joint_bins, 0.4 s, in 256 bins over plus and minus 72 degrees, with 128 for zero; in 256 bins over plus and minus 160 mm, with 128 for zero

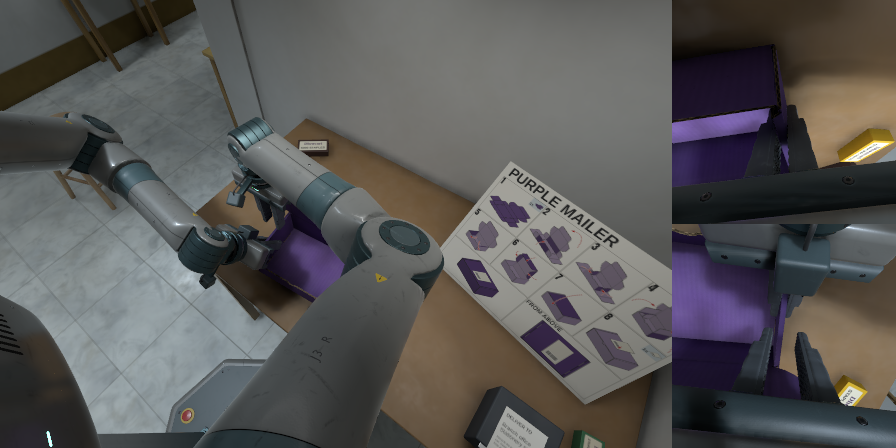R joints 63 -9 -95 78 64 -81 76, 469 213 913, -2 6 -100, -23 97 7, 28. L joints 32 40 -90 122 -2 -90 102, 444 205 836, 56 15 -82, -25 97 1, 8. Torso joints 897. Base. Camera 293 -213 1568, 35 40 -84, 72 -69 -3

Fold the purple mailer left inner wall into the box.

125 127 127 124 126 131 126 13 128 128 128 128 128 128 128 12 128 128 128 128
